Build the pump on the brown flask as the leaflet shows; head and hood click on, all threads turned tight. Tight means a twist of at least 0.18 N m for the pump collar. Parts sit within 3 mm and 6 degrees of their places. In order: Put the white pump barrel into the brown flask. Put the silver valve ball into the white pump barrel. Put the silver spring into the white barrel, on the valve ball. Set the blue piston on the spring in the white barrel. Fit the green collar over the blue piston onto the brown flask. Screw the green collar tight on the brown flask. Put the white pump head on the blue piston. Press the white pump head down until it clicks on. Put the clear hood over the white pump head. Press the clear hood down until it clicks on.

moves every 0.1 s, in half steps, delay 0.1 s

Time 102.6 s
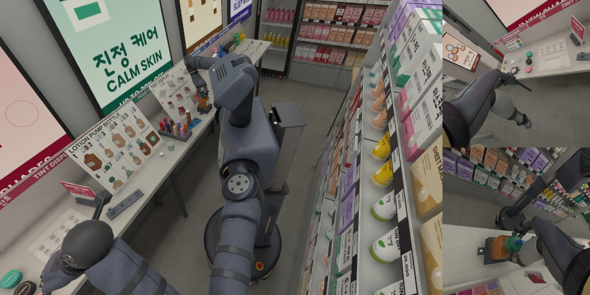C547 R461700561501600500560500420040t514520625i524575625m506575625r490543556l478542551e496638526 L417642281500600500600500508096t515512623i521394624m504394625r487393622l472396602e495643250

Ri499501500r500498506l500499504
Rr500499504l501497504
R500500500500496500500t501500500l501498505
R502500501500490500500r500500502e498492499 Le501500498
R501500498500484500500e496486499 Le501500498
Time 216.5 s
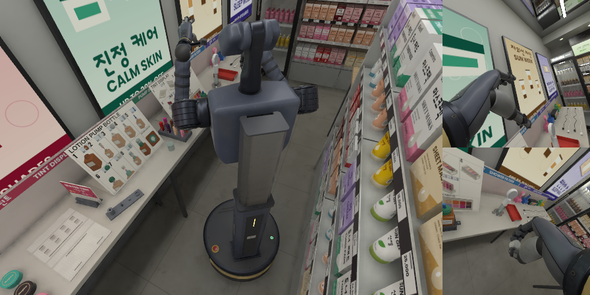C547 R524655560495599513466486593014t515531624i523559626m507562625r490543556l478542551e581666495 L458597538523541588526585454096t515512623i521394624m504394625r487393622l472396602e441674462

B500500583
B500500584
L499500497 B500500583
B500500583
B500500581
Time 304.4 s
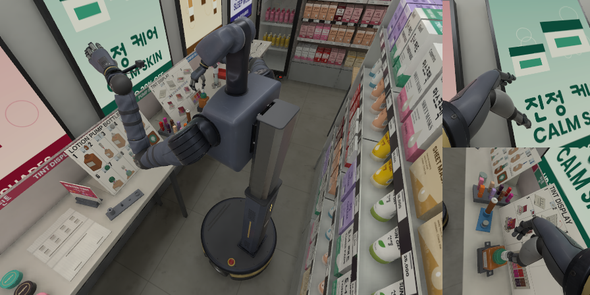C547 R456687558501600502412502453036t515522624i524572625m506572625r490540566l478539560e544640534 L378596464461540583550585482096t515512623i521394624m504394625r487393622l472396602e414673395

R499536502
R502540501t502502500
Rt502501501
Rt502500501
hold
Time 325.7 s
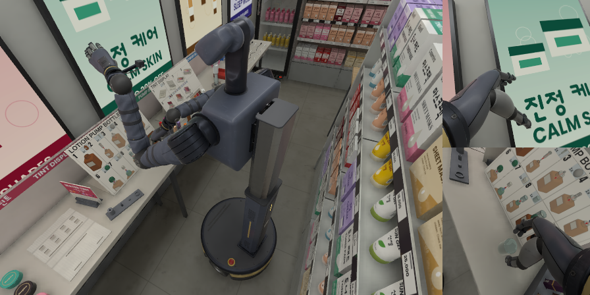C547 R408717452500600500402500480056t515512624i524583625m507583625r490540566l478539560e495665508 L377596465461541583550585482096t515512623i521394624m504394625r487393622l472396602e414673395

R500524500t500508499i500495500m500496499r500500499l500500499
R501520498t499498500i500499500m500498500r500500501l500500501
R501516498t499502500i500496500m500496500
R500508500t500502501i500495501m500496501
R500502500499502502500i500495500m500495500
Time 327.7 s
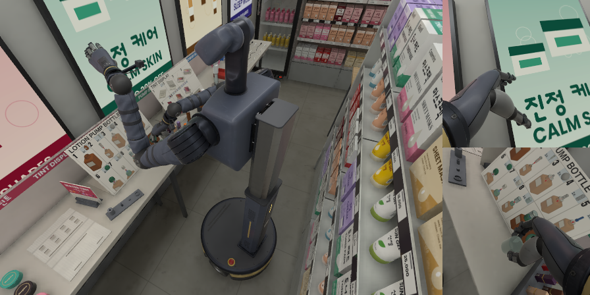C547 R411708457500600500402500481034t515522624i524570625m507572625r490541558l479540553e497663512 L377596465461541583550585482096t515512623i521394624m504394625r487393622l472396602e414673395

R534432575500498500500r500501498l500501498
R536434575
R537440578501498498500
R539446583r499501499l500501499
R541454586
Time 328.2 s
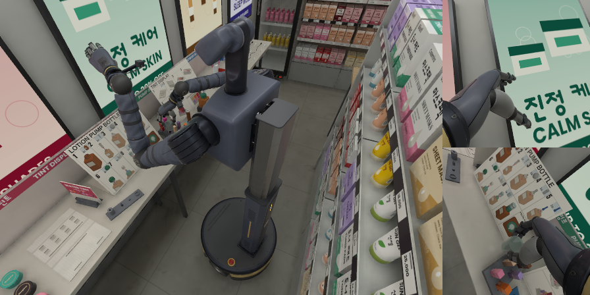C547 R421690477500600500402500480034t515522624i524570625m507572625r490542556l478541551e510651525 L377596465461541583550585482096t515512623i521394624m504394625r487393622l472396602e414673395

R541462590500498500500
R543470591e573466527
R544474593e573466523
R544480593498498499500
R545486596
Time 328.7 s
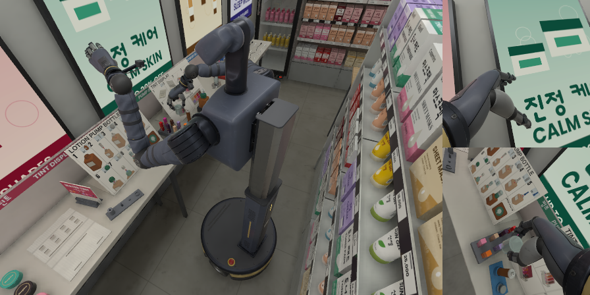C547 R432681501499600500402500479034t515522624i524570625m507572625r490542556l478542551e529642533 L378596466461541583550585482096t515512623i521394624m504394625r487393622l472396602e414673395

R545490596501498498500
R545492596
R545494596
R545492596500498500500
R544492595
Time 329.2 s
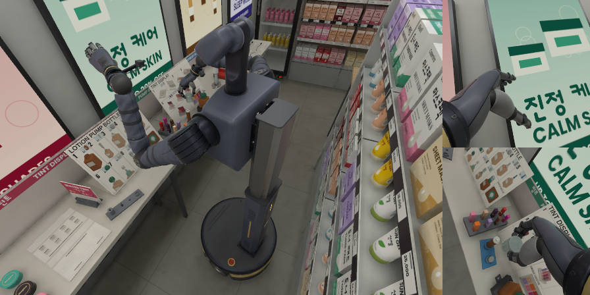C547 R445679527500600500403500478034t515522624i524570625m507572625r490542556l478542551e546638534 L377596466461541583550585482096t515512623i521394624m504394625r487393622l472396602e414673395

R544490595
R546490594e526484499
R546488594
R541488586501498498500
R534492575
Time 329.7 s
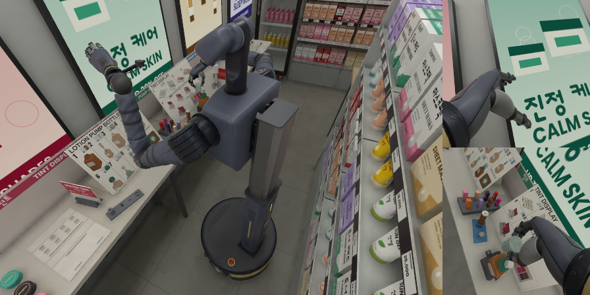C547 R457676552500600500403500477034t515522624i524570625m507572625r490542556l478542551e554635534 L378596466461541583550585482096t515512623i521394624m504394625r487393622l472396602e414673395

R521506546
R509518521
R502514505
hold
R501500498502500501500
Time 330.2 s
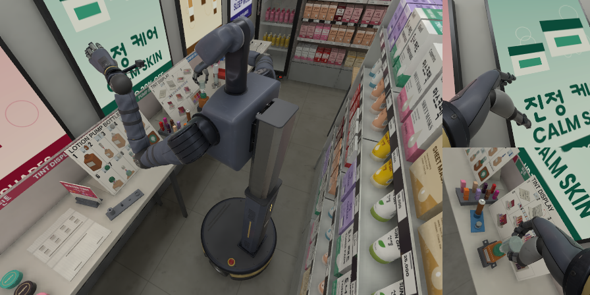C547 R461678561501600500403500476034t515522624i524570625m507572625r490542556l478542551e553635534 L377596466461541582550585482096t515512623i521394624m504394625r487393622l472396602e414673395

hold
hold
hold
R503510499
R503518497501500503500
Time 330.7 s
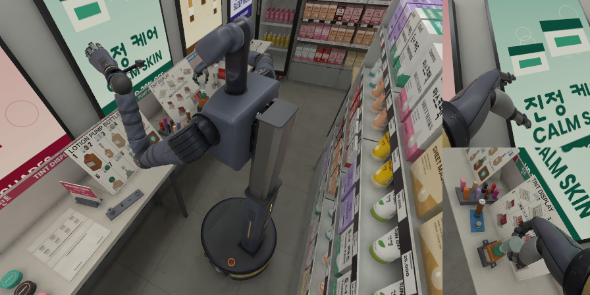C547 R461678561500600501403500476034t515522624i524570625m507572625r490542556l478542551e554635534 L378596466461541582550585482096t515512623i521394624m504394625r487393622l472396602e414673395

R503522497
R503520499
R500522500
R500524500
R498528499
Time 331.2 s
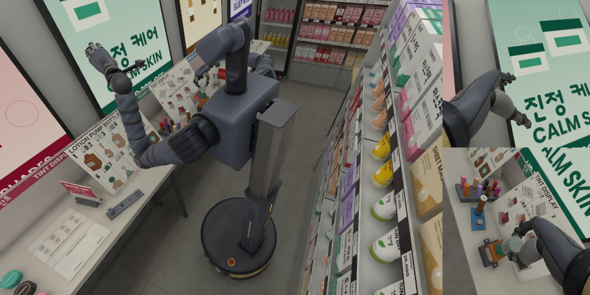C547 R462684561499600501403499476034t515522624i524570625m507572625r490542556l478542551e555637533 L378596466461541582550585482096t515512623i521394624m504394625r487393622l472396602e414673395

R500528500
R500522500
R500516500
R500514500
R500510500t503517496r500501500
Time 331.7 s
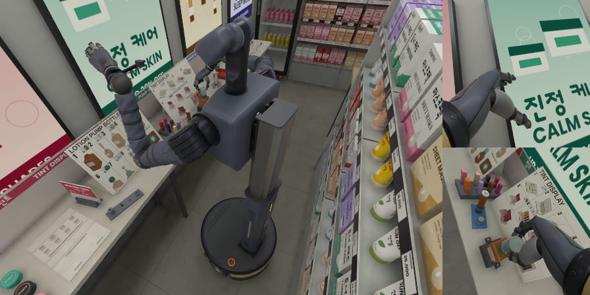C547 R462690561499600501403499476034t515522624i524570625m507572625r490542556l478542551e555639533 L378596466461541582550585482096t515512623i521394624m504394625r487393622l472396602e414673395

R501506498
hold
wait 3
R500502500
R500500500t501513497i499494499m499494498
Rt500504500i500498500m500498500
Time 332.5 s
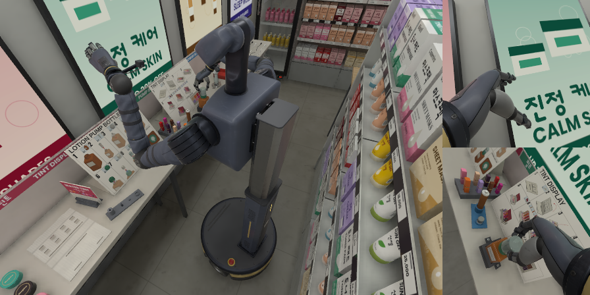C547 R462690561499600501403499476034t516522624i524570625m507571625r490543556l478542550e555639533 L378596465461541583550585482096t515512623i521394624m504394625r487393622l472396602e414673395

Rt500499500i500501500m500501500
Rt500498500i500502500m501502500
Rt500497500i500503500m500503500
Rt500496500i500504500m500504500
Rt500496500i500505500m500505500r500498504l501498503
Rt499497500r500499504l500499503
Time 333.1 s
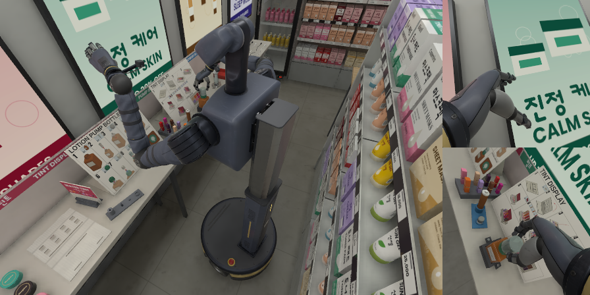C547 R462691561499600501403499476041t516518625i524574625m506575625r490543556l478542550e555640533 L377596466461541582550585482096t515512623i521394624m504394625r487393622l472396602e414673395

Rr500498507l501498506
Rr500500504l500499503
R500498500r500500503l501498503
R500486500r500500502l501499503
R498474499498500499500t500505500i500496500m500496500r500499503l501500503
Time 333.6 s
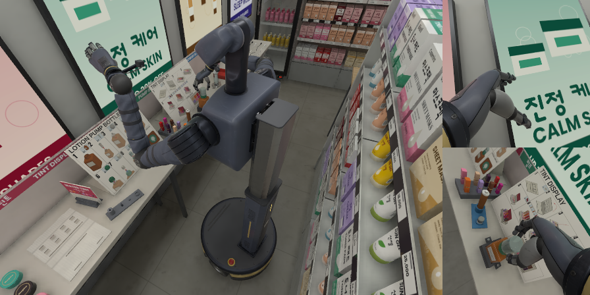C547 R462691561499600501403499476048t515515625i524578625m507579625r490541563l478539556e555639533 L377596466461541582550585482096t515512623i521394624m504394625r487393622l472396602e414673395

R494466498i500495500m500495500
R487466495t500505500i500495500m500495500e487486506
R475478493501500498500i499499500m500499500e479492505
R469496493t500508498i499497499m500497499r500500499l500500499e473498505
R475508493t500503500i500499500m500499500r500500501l500500501
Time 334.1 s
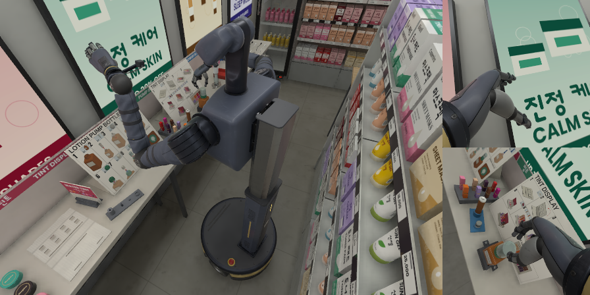C547 R459683560500600500403500476038t515521625i524573625m507574625r490540566l479539559e552637534 L378596465461541582550585482096t515512623i521394624m504394625r487393622l472396602e414673395

R486510497t500508498i500496499m500495499r500500499l500500499
R496508499t500500501i500501500m500499500r500500501l500500501
Rt500496501i500501501m500500501
Ri500502501m500502501
hold
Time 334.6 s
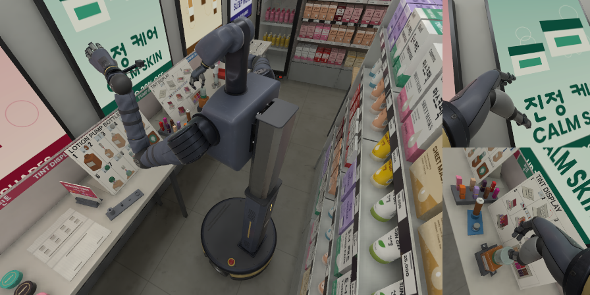C547 R455685559500600500403500476031t515525624i523571625m507571625r490540566l478539560e549638534 L378596466461541582550585482096t515512623i521394624m504394625r487393622l472396602e414673395

Rt500497500
hold
Rt500497500
R500506500
R500512500t499498500
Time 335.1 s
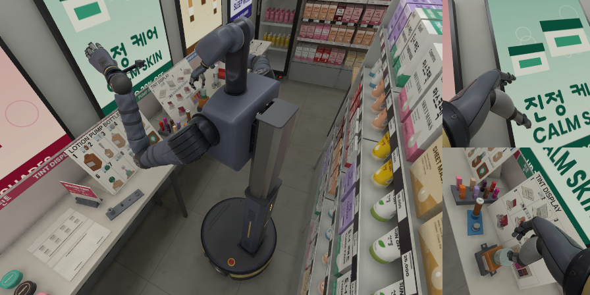C547 R455685559500600500403500476035t515522624i523572625m507572625r490540566l478539560e549638534 L377596465461541582550585482096t515512623i521394624m504394625r487393622l472396602e414673395

R500518500
R501524503
R503530503
R503532503t499496501
R504532501t499495501
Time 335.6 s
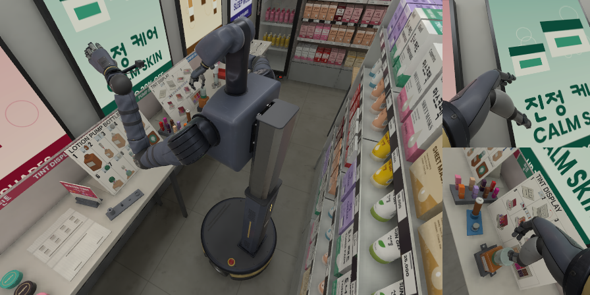C547 R455686559500600501403500476033t515524623i523572625m507572625r490540566l478539560e549638534 L378596465461540583550585482096t515512623i521394624m504394625r487393622l472396602e414673395

hold
Rt500494502
hold
R505534504t500494502
R505538504t500493502
R507544503
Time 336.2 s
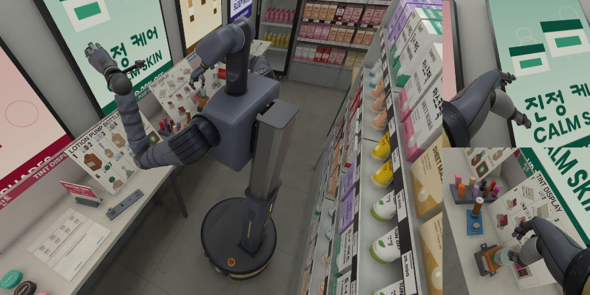C547 R455686559500600502403501476033t515524624i523572625m507572625r490540566l478539560e548638534 L378596464461540583550585482096t515512623i521394624m504394625r487393622l472396602e414673395

R507548503t500492502
R507552505
Rt501491502
Rt501490502
R507552505496498500500
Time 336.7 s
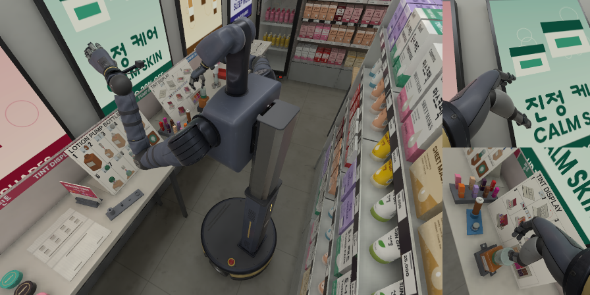C547 R455686559500600502403501477033t514524624i523572625m507572625r490540566l478539560e548639534 L378595464461540583550585482096t515512623i521394624m504394625r487393622l472396602e414673395

hold
Rt501489502
R507556505
R507560505
R509566503t502488503
hold
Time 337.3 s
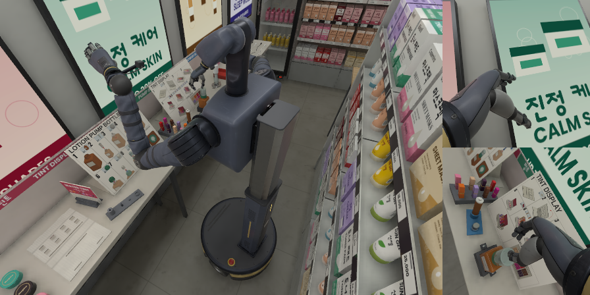C547 R455686559500600502403501476034t514523624i523572625m507572625r490540566l478539560e548639534 L378595464461540583550585482096t515512623i521394624m504394625r487393622l472396602e414673395

R509566505
Rt503487502
hold
R511564506
R511552506t503488501
R509540505
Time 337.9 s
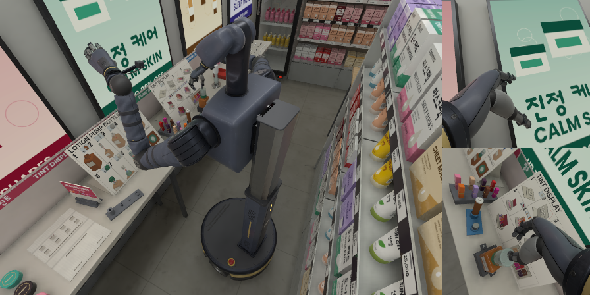C547 R455685559501600502403501476035t514523625i523572625m507572625r490540566l478539560e548639534 L378595463461540583550585482096t515512623i521394624m504394625r487393622l472396602e414674395

R507528505t503487501
R507518503t503487501
R506508502
R506500502t501483500i500507500m500507500
R507494503t499483499i500508500m500508500
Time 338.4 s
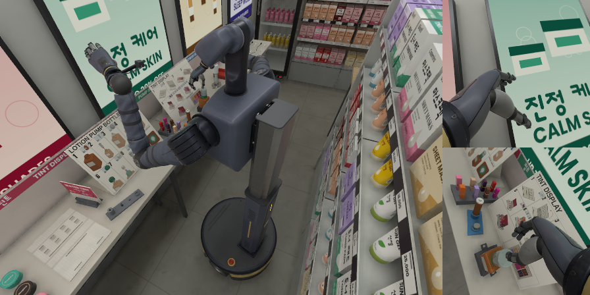C547 R455685559501600501403501476039t518518625i523572625m507572625r490540566l478539560e548638534 L377596465461541583550585482096t515512623i521394624m504394625r487393622l472396602e413673395

R512490502t498494499
R520492503t498506499
R524500505t498510500
R525508507
R519516505
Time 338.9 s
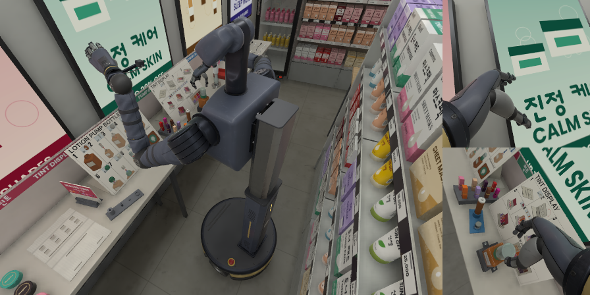C547 R459684560500600500403500476055t516510625i524580625m507580626r490540566l478539560e552638534 L378596465461541583550585482096t515512623i521394624m504394625r487393622l472396602e413673396

R509522503 L500502500
R504526501
R502526501
R500520500
R500512500
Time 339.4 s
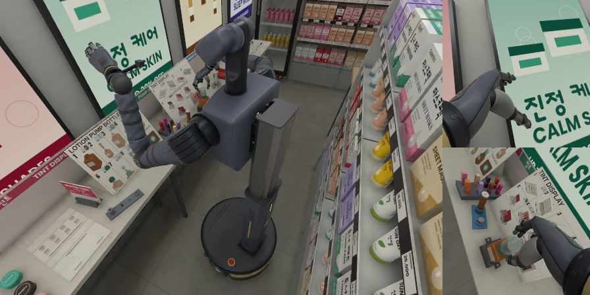C547 R462689561500600500403500476052t515513625i524580625m507580626r490540566l478539560e554639533 L377596465461541582550585482096t515512623i521394624m504394625r487393622l472396602e413673395

hold
hold
Rt500504500i500495500m500495500 L500500500
hold
Rt500504500i500495500m500495500
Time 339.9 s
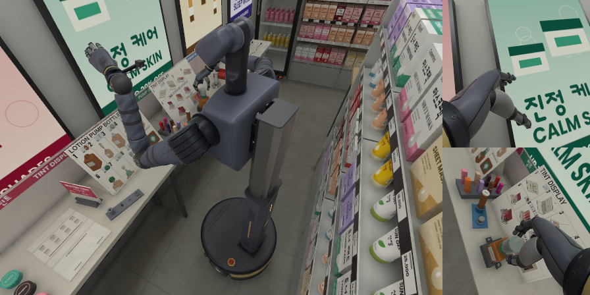C547 R462691561500600500403500476047t515515625i524577626m507577626r490540566l478539560e554640533 L377596465461541582550585482096t515512623i521394624m504394625r487393622l472396602e413673395

Rt500505500i500495500m500495500
Ri500495500m500495500
Rt500505500i500495500m500495500
Rt500501500i500494500m500499500
Rt500505499i500498499m500498499
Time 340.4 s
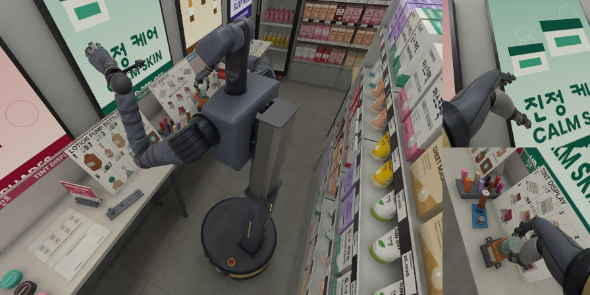C547 R462691561500600500403500476036t515520625i524571626m507571626r490540566l478539560e554640533 L377596465461541582550585482096t515512623i521394624m504394625r487393622l472396602e413673395

Rt501511498i500496499m500495498r500500498l501500498
Rt501517496i499495498m500493497r500500497l501500497
R501498498i499493499r500500497
R501496498t501516497i499492499m499492498r500500497l501500497
R500492500t501515497i499492498r500500497
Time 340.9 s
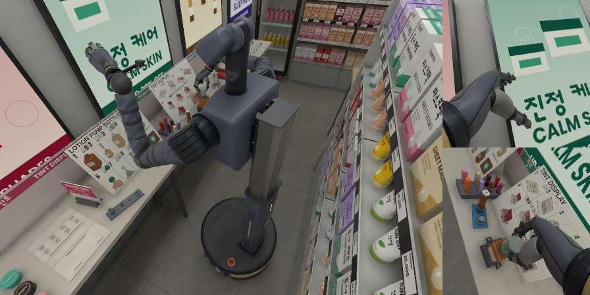C547 R462691561500600500403500476034t515522624i524570626m507571625r490540563l479539557e554640533 L377596466461541582550585482096t515512623i521394624m504394625r487393622l472396602e413673395

R500490500r500500497l500500498
R500492500i499492498r500500497l500500498
hold
Rr500501497l500501498
R501498498
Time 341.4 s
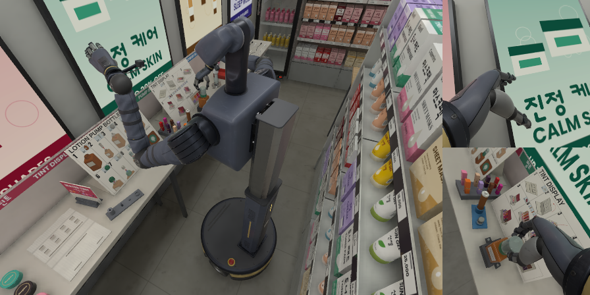C547 R462689561500600500403500476034t515521624i524570625m506570625r490540559l479539554e554639533 L377596466461541582550585482096t515512623i521394624m504394625r487393622l472396602e414673395

hold
Rr500501499l500501499
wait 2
R500502500r499501499l500501499
R500504500
R500506500
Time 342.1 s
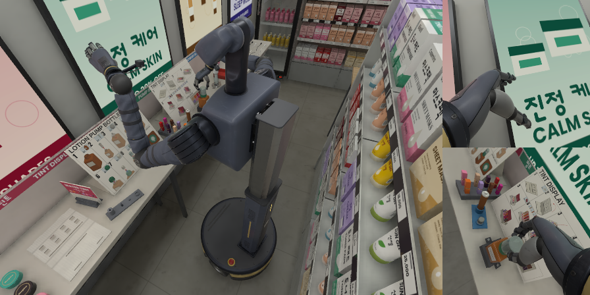C547 R462689561500600500403500476034t515521624i524570625m506570625r490542557l478542551e554639533 L377596466461541582550585482096t515512623i521394624m504394625r487393622l472396602e413673395

R500506500
R500506500
R501504498t501512498i499494499m500494499
R501502498t500504500i500498500m500498500
Rt500499500i500501500m500501500
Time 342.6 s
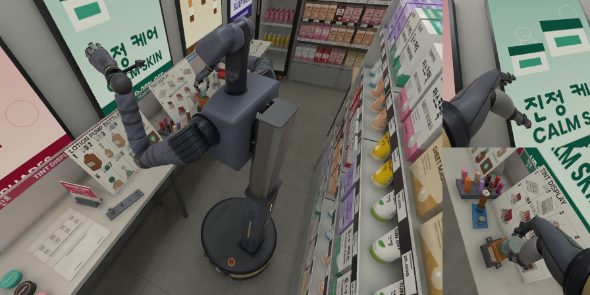C547 R462691561500600500403500476034t515521625i524570625m506571626r490542556l478542551e554640533 L377596466461541582550585482096t515512623i521394624m504394625r487393622l472396602e413673395

Rt500498500i500502500m500502500
Rt500497500i500503500m500503500
Rt500496500i500504500m500504500
Rt500495500i500506500m500506500r500500503l501498502
Rt500497500i500505500r500499504l500499503
Rr500498507l501498505
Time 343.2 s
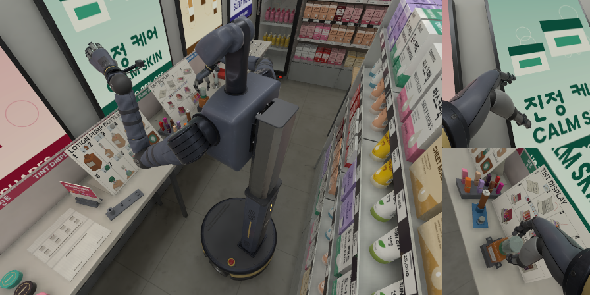C547 R462691561500600500403500476047t515515625i524577626m506577626r490542558l478541552e554640533 L377596466461541582550585482096t515512623i521394624m504394625r487393622l472396602e414673395

Rl500499503
R500498500t500498500i500503500m500503500r500499505
R500486500t500495500i500506500m500506500r500500502l500500502
R500472500r500500502
R500452500e500478504
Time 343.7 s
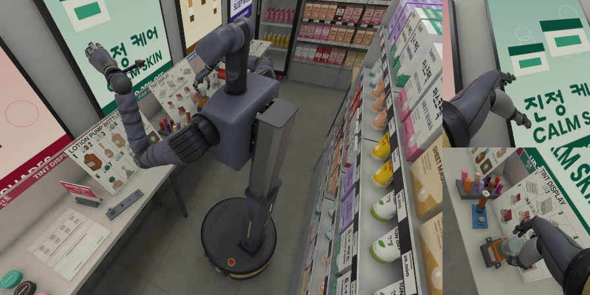C547 R462689561500600500403500476056t515512625i524582626m506583626r490540565l478539557e554639533 L377596466461541582550585482096t515512623i521394624m504394625r487393622l472396602e414673395

R502438494l501500502
R507426477
R514426456
R520436446
R521452444
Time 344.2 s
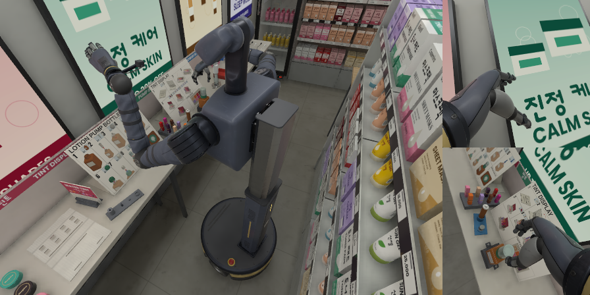C547 R464672555500600500403500476060t515510625i524584626m506585626r490540566l479539559e558633533 L377596466461541582550585482096t515512623i521394624m504394625r487393622l472396602e414673395

R516468457
R510482474
R504492489
hold
hold
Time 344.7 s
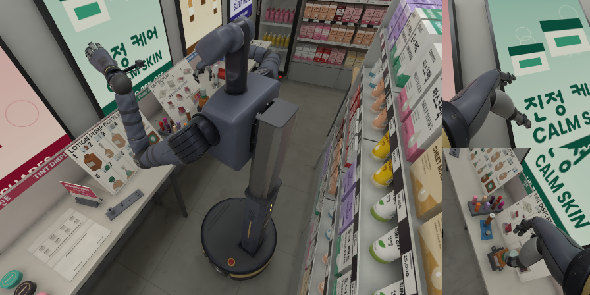C547 R467666547500600500403500476060t515510625i524584626m506585626r490540566l479539559e564630532 L377596466461541582550585482096t515512623i521394624m504394625r487393622l472396602e414673395

hold
hold
hold
hold
hold
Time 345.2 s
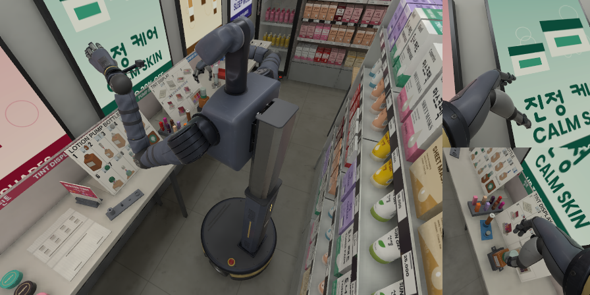C547 R467666547500600500403500476060t515510625i524584626m506585626r490540566l479539559e564630532 L377596465461541582550585482096t515512623i521394624m504394625r487393622l472396602e414673395

hold
hold
hold
hold
hold
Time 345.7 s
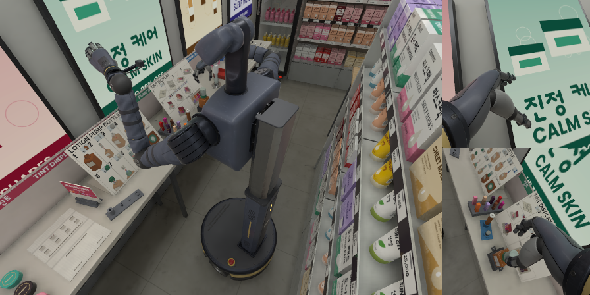C547 R467666547500600500403500476060t515510625i524584626m506585626r490540566l479539559e564630532 L377596466461541582550585482096t515512623i521394624m504394625r487393622l472396602e414673395

done
